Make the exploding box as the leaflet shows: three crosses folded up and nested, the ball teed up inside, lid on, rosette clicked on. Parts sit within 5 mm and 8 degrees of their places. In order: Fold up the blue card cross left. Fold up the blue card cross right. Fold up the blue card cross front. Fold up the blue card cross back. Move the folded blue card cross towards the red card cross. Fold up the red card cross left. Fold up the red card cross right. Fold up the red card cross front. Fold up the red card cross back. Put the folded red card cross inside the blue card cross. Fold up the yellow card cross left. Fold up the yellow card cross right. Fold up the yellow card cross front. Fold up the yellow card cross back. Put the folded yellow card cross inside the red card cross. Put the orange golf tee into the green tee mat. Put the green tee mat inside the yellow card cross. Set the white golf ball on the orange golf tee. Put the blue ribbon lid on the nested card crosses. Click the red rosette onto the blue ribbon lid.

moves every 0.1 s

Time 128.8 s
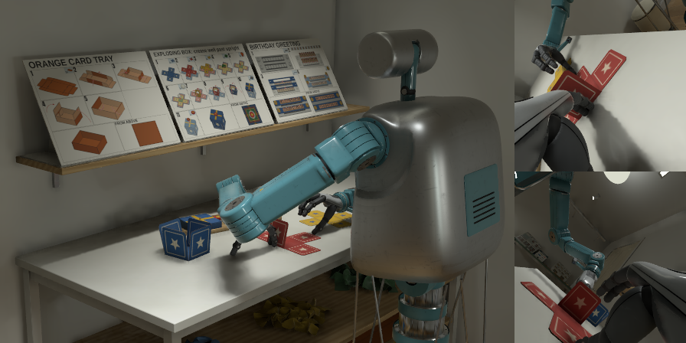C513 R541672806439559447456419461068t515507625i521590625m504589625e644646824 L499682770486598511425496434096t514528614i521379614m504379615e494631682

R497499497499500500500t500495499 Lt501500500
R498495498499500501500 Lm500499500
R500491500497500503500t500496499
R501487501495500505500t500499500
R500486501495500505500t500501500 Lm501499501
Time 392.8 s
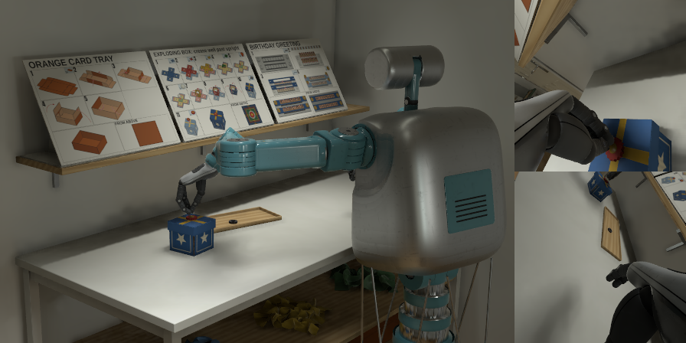C513 R598653866503598518401505486096t515473614i521621615m504621615e673651865 L454654776496600493598506521000t512452622i522451624m504444625e489602712

Lt502528502i501475502m500482501
Lt501520501i499483500
hold
L500501500t500503500i498498499m500498499
L500502500
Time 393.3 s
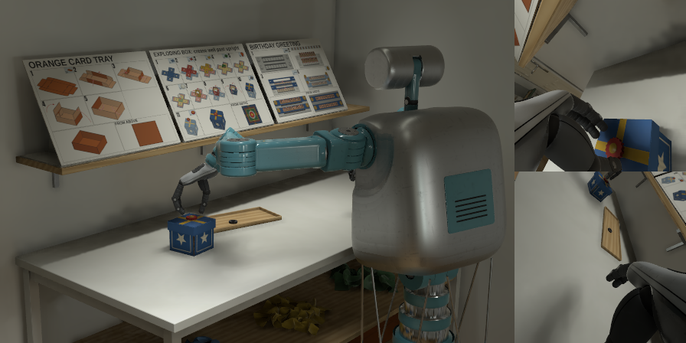C513 R598653866503598518401505486096t515473614i521621615m504621615e673651865 L454654776496600493597506521040t515481624i521426625m504426625e489602712

L500506500
L500510500
L500509500
L500507500
hold
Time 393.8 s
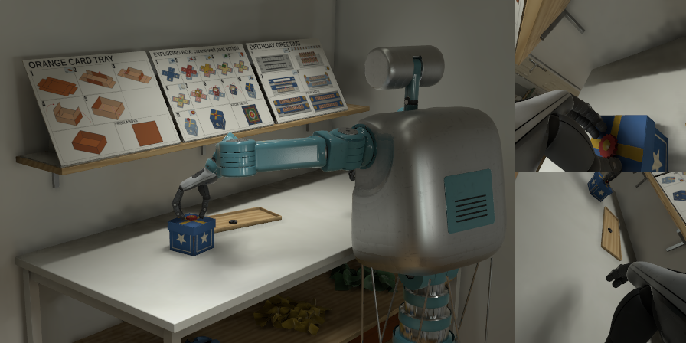C513 R598653866503598518401505486096t515473614i521621615m504621615e673651865 L454658776496600492597506521040t515481624i521426625m504426625e489602712

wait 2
Lt500494500i500504500m500505500
Lt500489500i500510500m500511500
Lt501489500i500511500m500511500
Lt501497500i500501500m501500500
Lt501495498i500502499m500500499
Lt501491498i500504499m500501499
